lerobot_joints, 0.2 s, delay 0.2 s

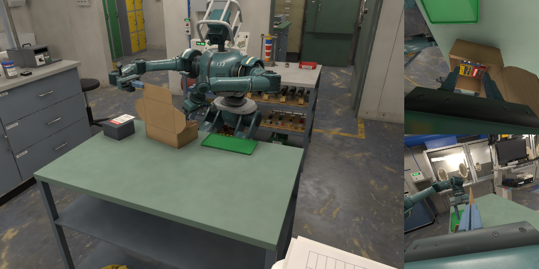R joints 92 38 -87 69 -2 58 95, 575 -60 275, 1 100 0, 100 -1 -1, 2. L joints 103 46 -96 92 -61 74 -47, 494 139 127, -2 -45 -89, 100 -2 -1, 52. Torso joints 252. Base. Camera 1467 1010 706, -69 -56 -45, -62 78 -3
{"right_j1.pos": 91.7, "right_j2.pos": 38.3, "right_j3.pos": -87.5, "right_j4.pos": 69.2, "right_j5.pos": -2.4, "right_j6.pos": 58.3, "right_j7.pos": 95.2, "right_grip.pos": 2, "left_j1.pos": 102.8, "left_j2.pos": 45.5, "left_j3.pos": -96.4, "left_j4.pos": 92.0, "left_j5.pos": -61.0, "left_j6.pos": 74.0, "left_j7.pos": -47.4, "left_grip.pos": 48, "t1.pos": 252.0, "forward.pos": 0.0, "left.pos": 0.0, "turn_left.pos": 0.0}

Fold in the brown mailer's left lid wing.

{"right_j1.pos": 91.7, "right_j2.pos": 38.2, "right_j3.pos": -87.6, "right_j4.pos": 69.2, "right_j5.pos": -2.6, "right_j6.pos": 58.2, "right_j7.pos": 95.3, "right_grip.pos": 0, "left_j1.pos": 89.8, "left_j2.pos": 53.8, "left_j3.pos": -85.5, "left_j4.pos": 79.7, "left_j5.pos": -40.7, "left_j6.pos": 72.6, "left_j7.pos": -69.3, "left_grip.pos": 36, "t1.pos": 251.9, "forward.pos": 0.0, "left.pos": 0.0, "turn_left.pos": 0.0}
